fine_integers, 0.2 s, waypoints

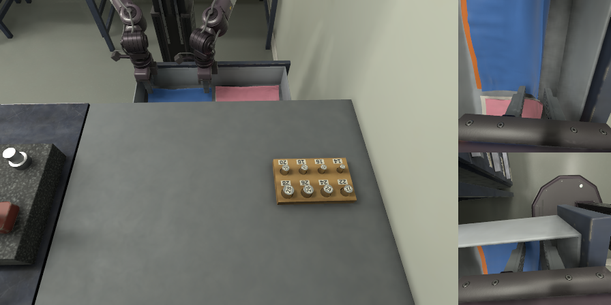R 235 -50 811, 0 0 -100, -100 -6 0, 30. L 221 168 811, 0 0 -100, -100 -6 0, 30. Base. Camera 969 285 1626, -49 -2 -87, -5 100 1
23499,-4955,81089,22885,-21489,-37,3041,22126,16760,81137,22896,-21476,-50,3038,0,0,0

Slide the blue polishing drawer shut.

23485,-4957,81825,22884,-21487,-36,3041,22158,16710,81861,22898,-21482,-34,3038,-18,-1,0
